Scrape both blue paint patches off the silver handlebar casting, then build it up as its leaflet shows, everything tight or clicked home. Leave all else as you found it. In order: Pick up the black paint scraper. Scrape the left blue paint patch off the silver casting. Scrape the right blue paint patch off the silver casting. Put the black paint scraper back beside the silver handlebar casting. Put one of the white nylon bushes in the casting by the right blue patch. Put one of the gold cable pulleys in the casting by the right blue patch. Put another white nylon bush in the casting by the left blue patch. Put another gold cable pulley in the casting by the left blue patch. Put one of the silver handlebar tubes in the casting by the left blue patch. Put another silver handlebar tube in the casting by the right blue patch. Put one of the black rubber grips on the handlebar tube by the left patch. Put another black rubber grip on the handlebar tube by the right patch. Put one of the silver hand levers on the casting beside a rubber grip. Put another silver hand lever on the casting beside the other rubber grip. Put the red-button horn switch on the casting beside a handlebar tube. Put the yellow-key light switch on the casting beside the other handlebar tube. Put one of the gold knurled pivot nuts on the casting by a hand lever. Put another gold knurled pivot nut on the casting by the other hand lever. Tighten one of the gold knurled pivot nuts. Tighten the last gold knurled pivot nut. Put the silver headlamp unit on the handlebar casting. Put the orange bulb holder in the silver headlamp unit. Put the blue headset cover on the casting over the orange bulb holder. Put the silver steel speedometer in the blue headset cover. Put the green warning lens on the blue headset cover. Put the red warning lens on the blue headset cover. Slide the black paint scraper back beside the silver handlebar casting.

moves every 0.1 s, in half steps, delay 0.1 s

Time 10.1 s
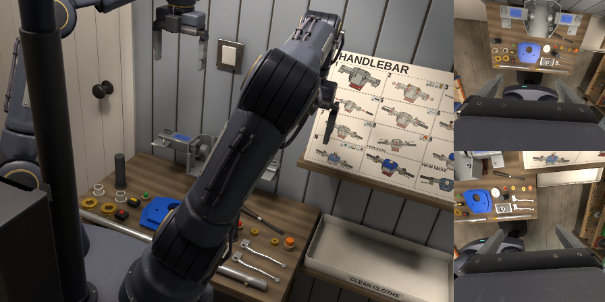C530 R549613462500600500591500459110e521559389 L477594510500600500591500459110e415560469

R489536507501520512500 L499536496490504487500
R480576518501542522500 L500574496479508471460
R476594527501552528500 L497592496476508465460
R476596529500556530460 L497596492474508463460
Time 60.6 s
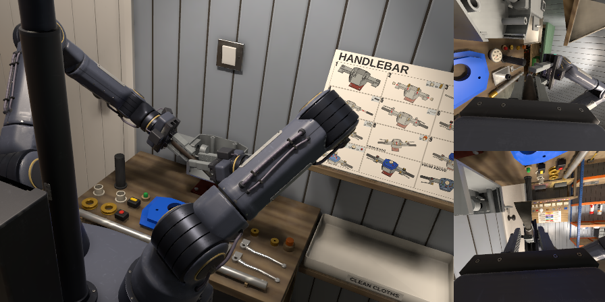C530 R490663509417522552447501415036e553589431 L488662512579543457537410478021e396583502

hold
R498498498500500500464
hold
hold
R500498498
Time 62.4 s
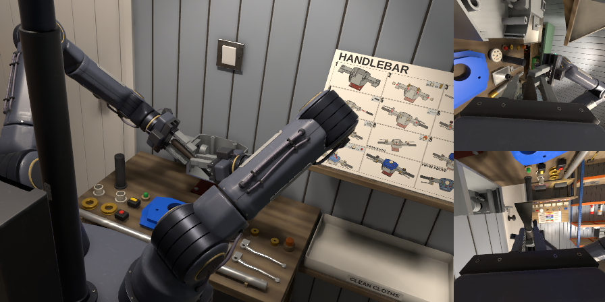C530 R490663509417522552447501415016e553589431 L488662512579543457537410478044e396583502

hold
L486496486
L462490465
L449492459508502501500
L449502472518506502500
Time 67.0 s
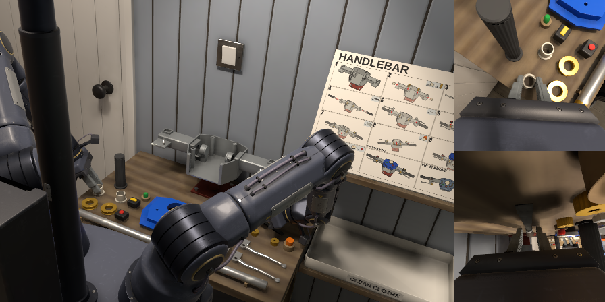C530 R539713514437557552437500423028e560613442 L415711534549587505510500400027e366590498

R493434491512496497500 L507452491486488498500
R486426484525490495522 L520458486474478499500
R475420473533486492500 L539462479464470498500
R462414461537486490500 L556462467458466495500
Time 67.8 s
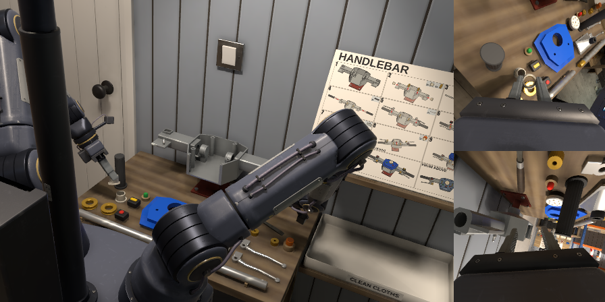C530 R527680503435543563452542423050e559590418 L434692523557581485546454424027e380578494

R430436459539486477500 L582452458452458484500
R434448464537488478500 L580452459454460484500e516494500
R442464477533492480500 L582452460454460482500e514496502
R455478488524494483500 L585454464454458482500
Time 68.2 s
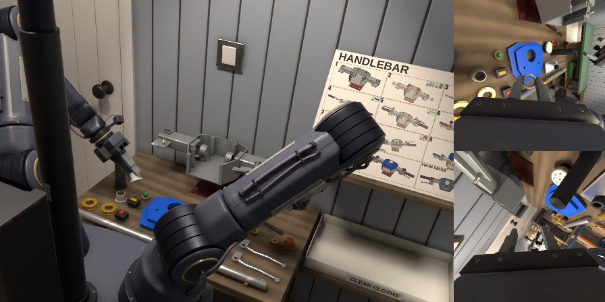C530 R512667495436535569468569436050e557584408 L452682514572566478557427463027e384577494

R476490495513496492500 L587458466454458482500
R492496499 L589460465454458482500
L593462465456458482500
L593466467458460485500
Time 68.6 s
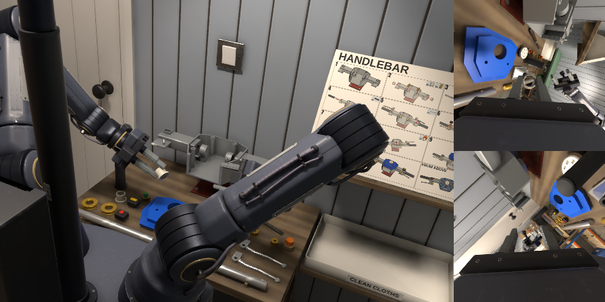C530 R508666495437533571473576441050e558584407 L470674508584551482553415504027e385578495

L586472468459464487500
L580474472463468487500
L573478477467472486500e539522525
L565482482471476486500e546518522
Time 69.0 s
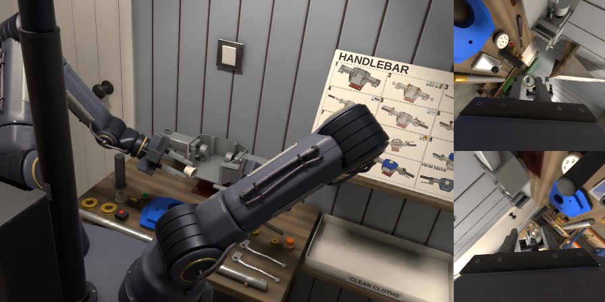C530 R508666495437532570473576441050e558584407 L489667501592538493537418543027e389582500

L538490488483484492500
R498498498 L511496495
hold
L498498500500500500500
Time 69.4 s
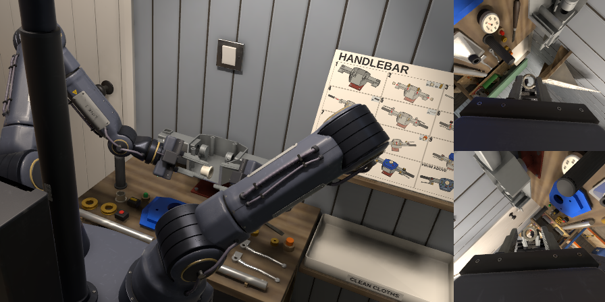C530 R508665495437532570473576441050e558584407 L499665499595532499526423558027e395584503

hold
hold
R479498509
R461498519e501508524
R466500516e501506522
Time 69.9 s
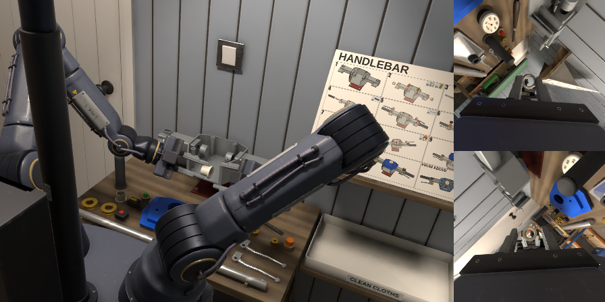C530 R505665496437532570473576441050e558585410 L499665499595532499527423558027e395584503

R483500504
R494498499
hold
hold
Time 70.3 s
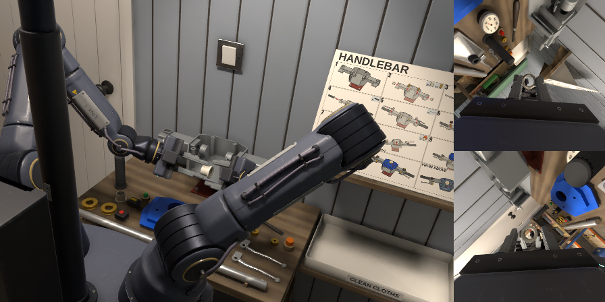C530 R502666498437532570473576441050e558586411 L499665499595532499527423558027e395584503

R498498498500500500460
R498498498500500500460
R498498498502500498460
R500500498502500498460
R500500498500500500500
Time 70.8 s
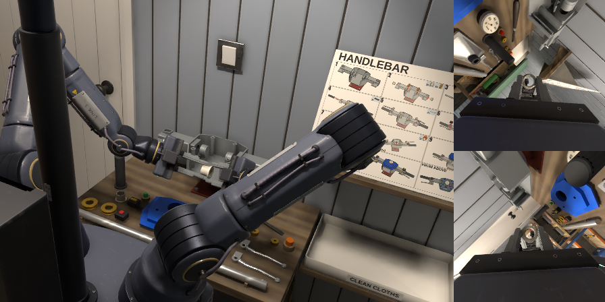C530 R502665498437532571473576441035e558586411 L499665499595532499526423558027e395584503

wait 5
L498498498500500500515
hold
hold
hold
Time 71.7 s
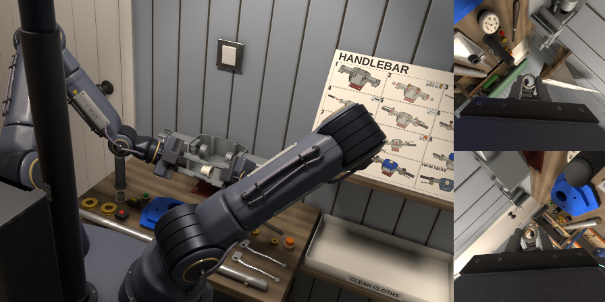C530 R502666498437532571473576441034e558586411 L499665499595532499527423558027e395584503

hold
hold
L482494498
L458486499
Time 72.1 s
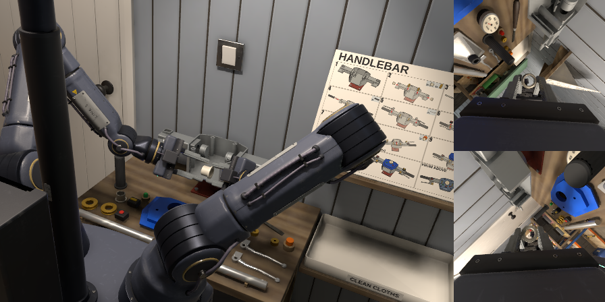C530 R502666498437532571473576441034e558586411 L498665499595532499527423558042e395584503

L445484503500500498508
L448492510504500497500
R518502502504502499500 L447502522504500497500
R554506507511508493500 L437508537504500497500
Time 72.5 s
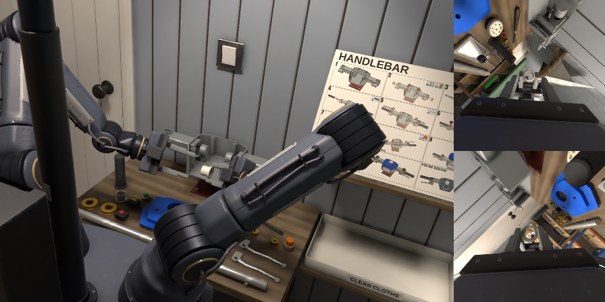C530 R503666498437532571473577442034e558586411 L487663500595531500525422557050e387581499

R582510508515512492500 L428512544
R598512510519512490500 L421512549
R601514510519512490500 L428508544498500504500
R603514511519512490500 L444504533493500505500
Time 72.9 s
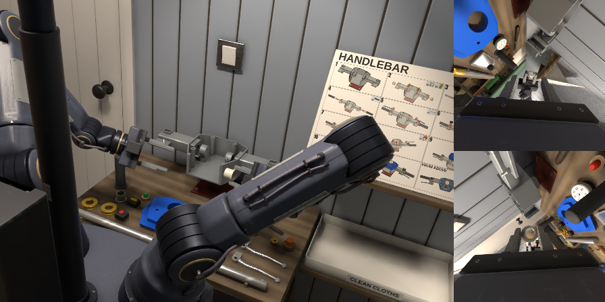C530 R521668500445527579475585454034e561589407 L471665511595530500525421556050e378581496

R605514511519512490500 L463502522
R601516514519512490500 L485500508498500502500
R596520526518512488500
R590522537518510488500
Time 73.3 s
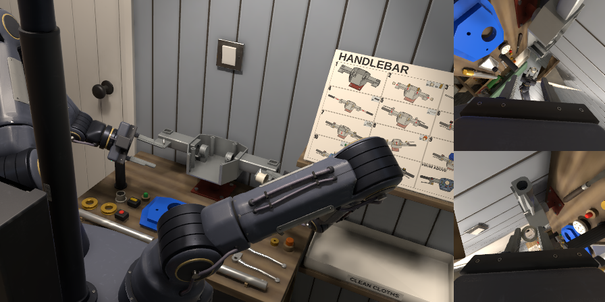C530 R544672504454519587478592468034e567597405 L465666515595532499527424559050e375580493

R582526550516508488500
R569528561513508490500
R553528561513506490500
R532520552511504491500
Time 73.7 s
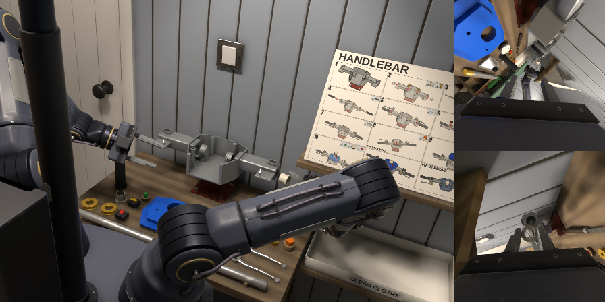C530 R561678516460512591485597480034e572611410 L465666515595532499527424559050e375579493

R509512541507504493500
R487504537505502495500
R479500524
R487500510502502498500
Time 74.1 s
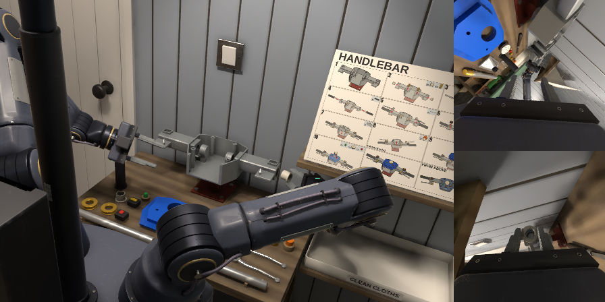C530 R562681525462509592489598486034e573619417 L465666515595532499527423559050e375579493

hold
R498498498500500500500
hold
hold
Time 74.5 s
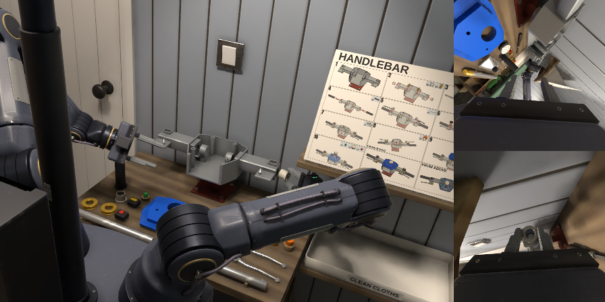C530 R561681525462509592489598486034e573620417 L465666515595532499527423559050e375579493

hold
R494498501
R489498507
R487498506
R490498503
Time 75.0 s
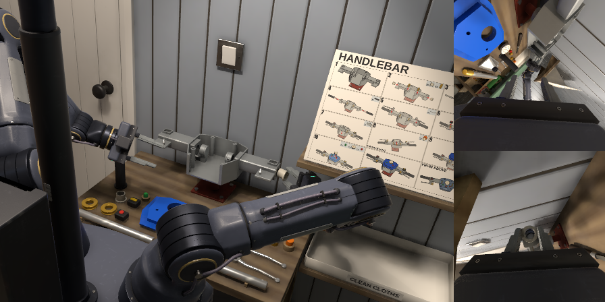C530 R560681527462509592489598486034e573620418 L465666515595532499527423559050e375579493

R490498497
R493498495
R493498495500496500500
R494498497500490500500
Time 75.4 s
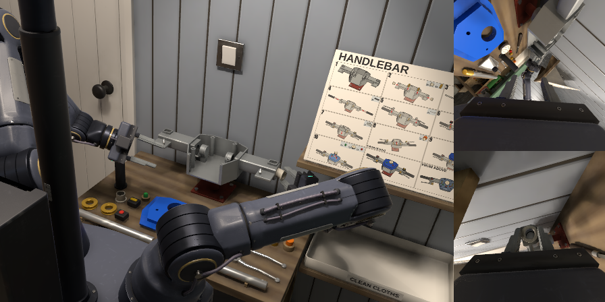C530 R558681526461509592489598486034e573620418 L465666515595532499527423559050e375579493

R496498501500480500500
R495498505500472500500
R493500507500474500500
R493500507500478500500
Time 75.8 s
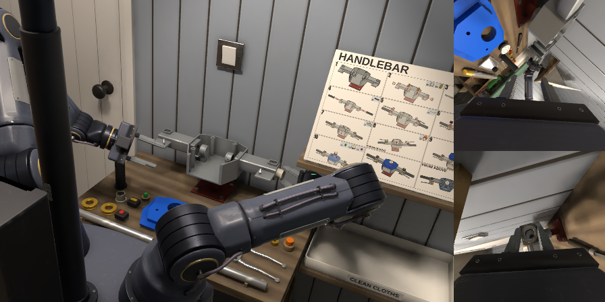C530 R558681527448509585492598484034e572621423 L465666515595532499527423559050e375579493

R496498503500486500500
R498498502
hold
hold
hold
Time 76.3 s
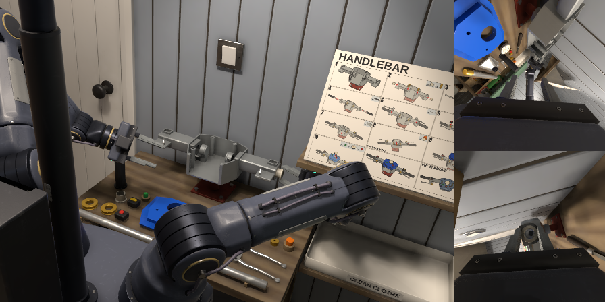C530 R557681528441509580493598484034e571623427 L465666515595532499527423559050e375579493

R492498503
R485498506500500498510
R489498505500500498507
R496498501
hold
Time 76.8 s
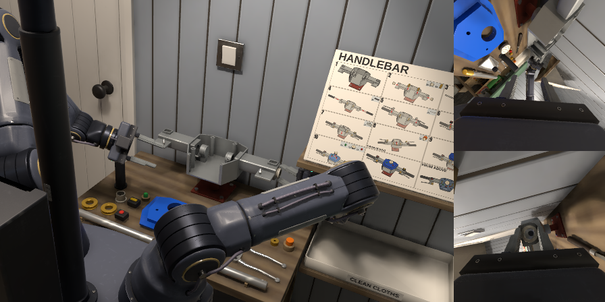C530 R556681529441509580493598484044e570623427 L465666515595532499527423559050e375580493

R500498498
R509498493
R518498488
hold
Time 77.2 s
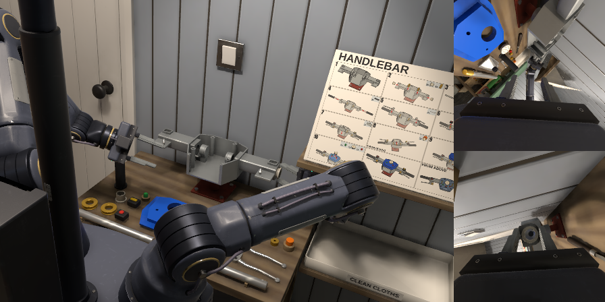C530 R556681529441509580493598484041e571623427 L465666515595532499527423559050e375579493

R502498496
hold
R500498498500500500478
hold
hold
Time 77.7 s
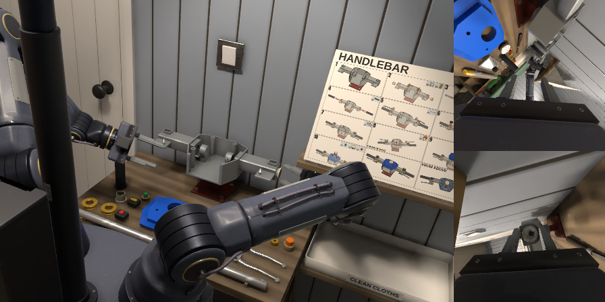C530 R558681528441509580493598484041e571623427 L465666515595532499527423559050e375579493

hold
hold
hold
R492498503
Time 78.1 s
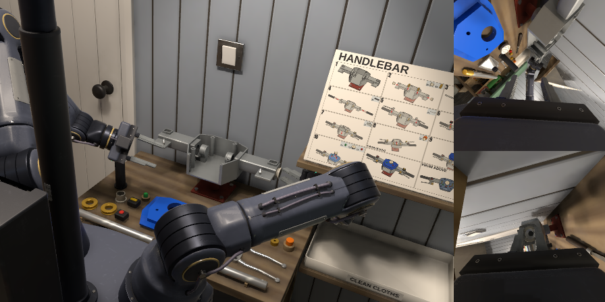C530 R558681528441509580493598484019e571623427 L465666515595532499527423559050e375579493

R481498508
R479498507
hold
hold
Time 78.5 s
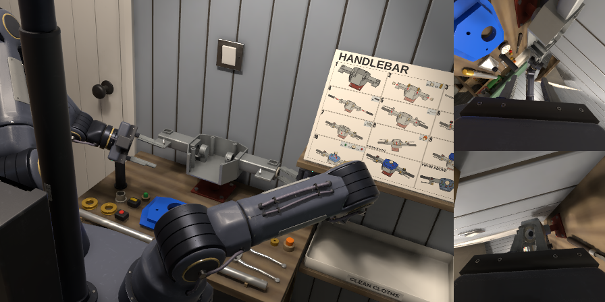C530 R556681529441509580493598484019e571623427 L465666515595532499527423559050e375579493

hold
R510496485509494493500 L476492481500500498500
R524494469518490486500 L454486464
R512488455523486481500 L441482453500500498500
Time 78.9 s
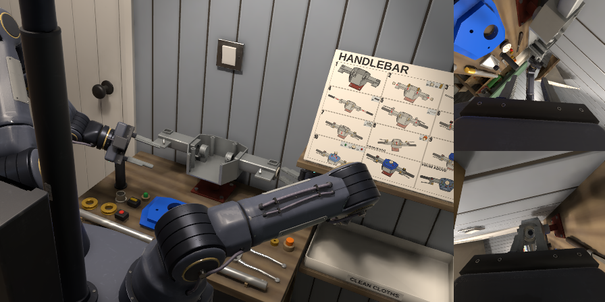C530 R558681527439508579497599488019e571623427 L462665512595532499526423559050e374579492

R486482448527482477500 L436480446
R455476436531478474500 L432480445
R433474425534476470540 L432480445
R414474427534476472500 L440482448
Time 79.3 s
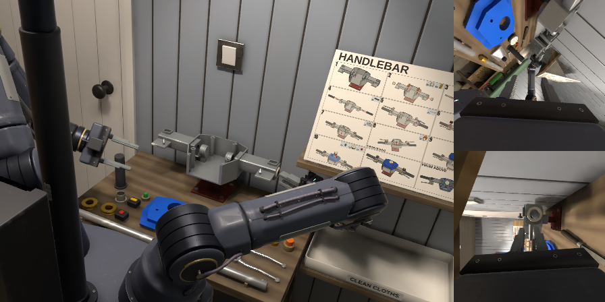C530 R553677515430504571515598510019e573622421 L448660501595531500525423559050e370572480

R403478434531474474500 L451486458500502502500
R396480443529474475500 L471492476
R393484453529474477500 L489498491
R386490462529472477500
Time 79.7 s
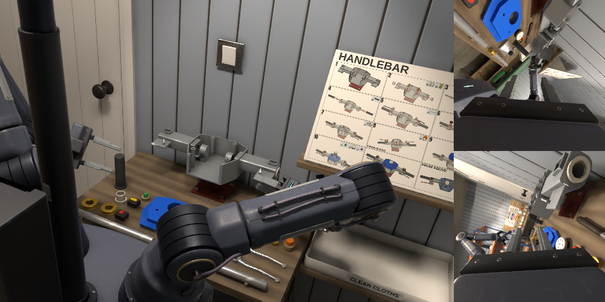C530 R532672501418503558530588537039e572614414 L440658494595532499526423558050e369567470

R381492467527472477500
R382496475525472477500
R385500484525472479500
R384504492525472479500e484498552
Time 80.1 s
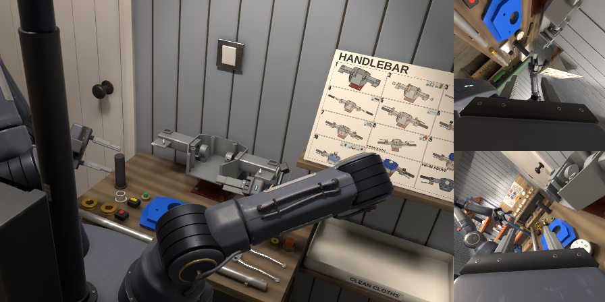C530 R503672495408509538533570563059e570611418 L439658494595532499527423558050e369567470

R385508498525472479500e481500560
R385512502523472479500e476504568
R389514504523474479500e469504573
R386516510523474479500
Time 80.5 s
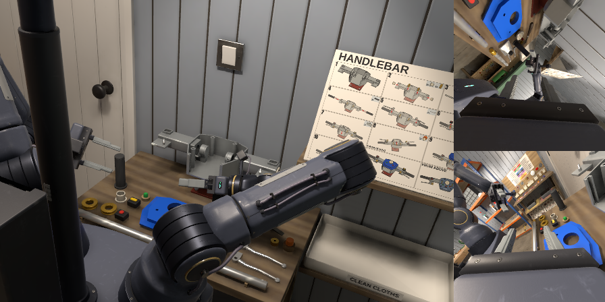C530 R477674496404518521527552581059e565612433 L439658494595532499527423558050e369567470

R391520515521474478500
R391524519521474476500
R393526521521474476500
R396528524521474478500
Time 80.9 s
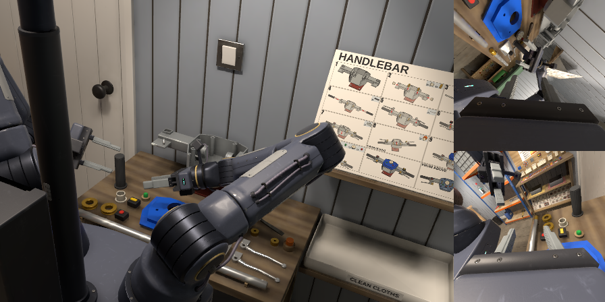C530 R453680500406532505517534593059e552613452 L439658494595532499527423559050e369567470

R398530526519474478500
R398532530519476478500
R401534532519476478500
R403538532519474478500e374496559
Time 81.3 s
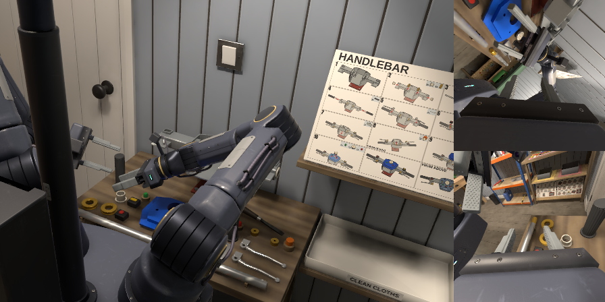C530 R434686506411545494504520598059e536613465 L439658494595532499527423559050e369567470

R407540535521474476500
R419540536521474476500
R429542534519472474500
R455548523517476478500
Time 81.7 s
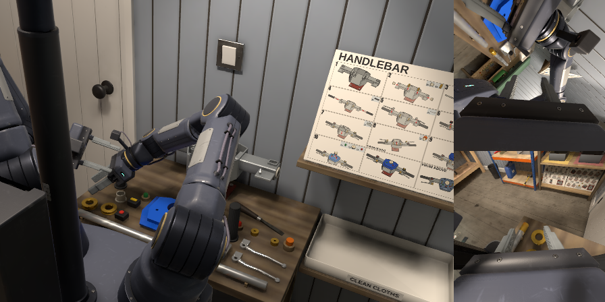C530 R414695514423562484485506599059e508614477 L439658494595532499526423559050e369567470

R474548513516480482500
R491530505509488489500
R498510500
R502500498
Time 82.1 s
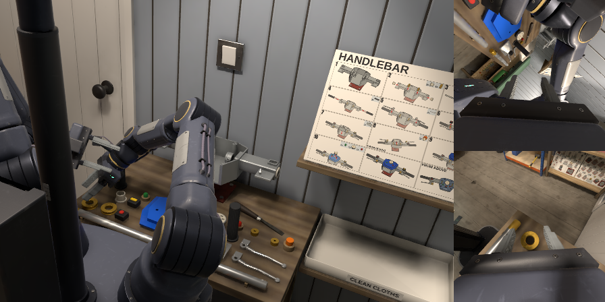C530 R409704517433572480472501596059e492618479 L439658494595532499527423558050e369567470

hold
hold
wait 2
R502496496
hold
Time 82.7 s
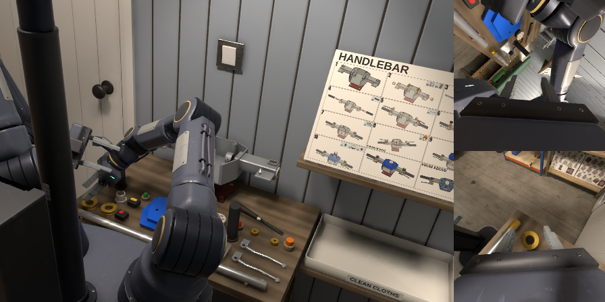C530 R409704517433572481473501596059e492618479 L439658494595532499526423559050e369567470

hold
hold
R504516499
R508536499
R508544499
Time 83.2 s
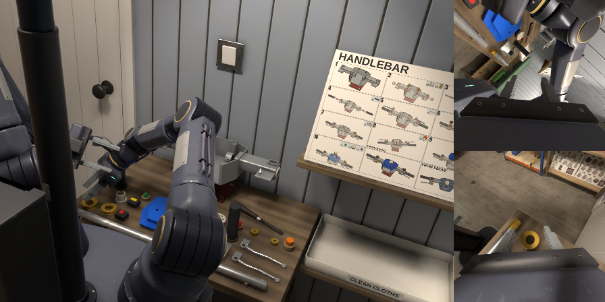C530 R409706517433572481473501596059e492621480 L439658494595532499526423558050e369567470

R504540499
R500526496
R500512496502500500460
R502502498502500500460
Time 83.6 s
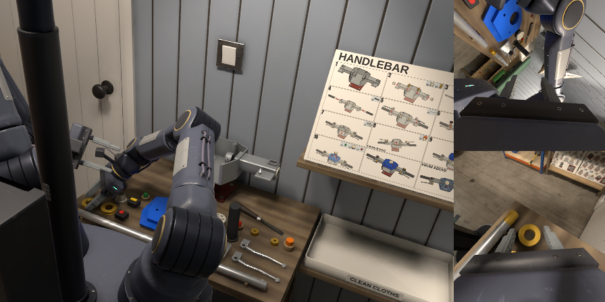C530 R410713517433572480473501596059e492625481 L439658494595532499527423559050e369567470

R502498498500500500460
R500498498500500500460
R500498498500500500490
R500498498500500500490
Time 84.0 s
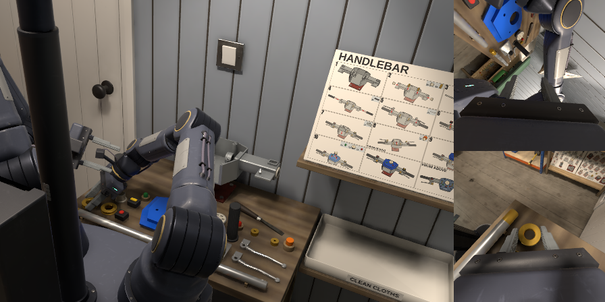C530 R410714517433572481473500596047e492626481 L439658494595532499526423559050e369567470

R500494498500500500490
R500474498
R504450499500500498500
R514438498495500489500
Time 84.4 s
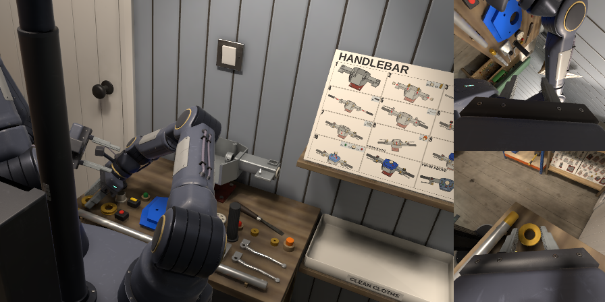C530 R410710517433572481473500596047e492624480 L439658494595532499526423559050e369567470

R528440499489500478500
R554440505486500470500
R578438508484502466500
R594440509487504462500
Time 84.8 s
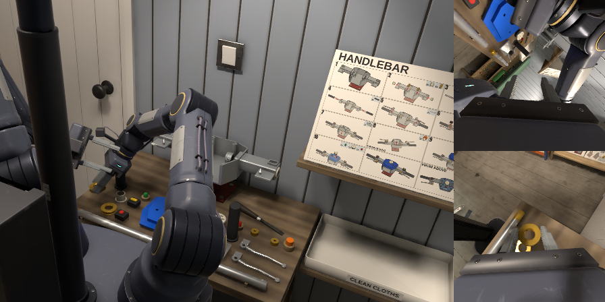C530 R421695518449582474476515596047e489609476 L439658494595532499526423559050e369567470

R601440510489504460500
R605438511493506459500
R609442511495508457500
R609444511496508453500e480468481
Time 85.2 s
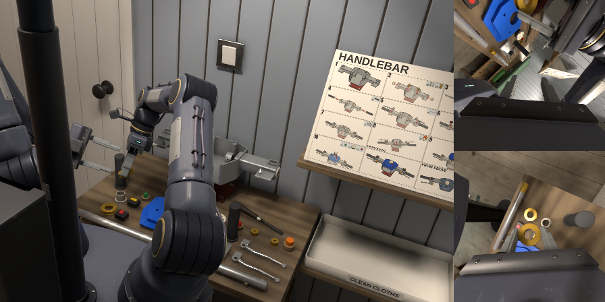C530 R444683521474592471487527596047e488599472 L439658494595532499526423558050e369567470

R611444514498510451500
R611448516500512450500
R615454518502512448500
R620460525504512448500
